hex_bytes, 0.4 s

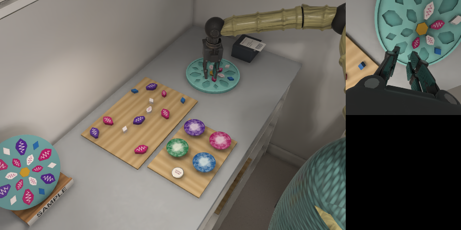R 172 936 1122, 0 100 -1, 100 0 7, 29. Base. Camera 1823, 0 74 68, 100 0 0

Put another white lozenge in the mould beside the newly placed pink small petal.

55B40D76E7ED807884BEC800800800
